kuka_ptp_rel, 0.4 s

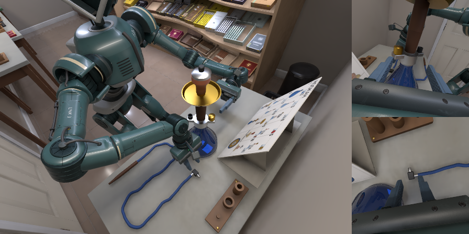R joints 96 54 -115 111 -112 70 91, 473 -269 96, 27 -14 -95, -45 -89 0, 34. L joints 51 9 -38 58 -61 87 -81, 494 -50 210, -38 -92 -8, -93 38 0, 76. Torso joints 327. Base. Camera 575 -519 722, -31 55 -77, 93 36 -11

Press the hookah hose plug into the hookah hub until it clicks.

R: PTP_REL {A1 -0.92, A2 -0.60, A3 0.08, A4 -0.72, A5 -0.03, A6 -0.53, A7 0.77}
L: PTP_REL {A1 4.93, A2 -8.68, A3 -1.15, A4 -22.76, A5 1.67, A6 9.38, A7 -13.53}
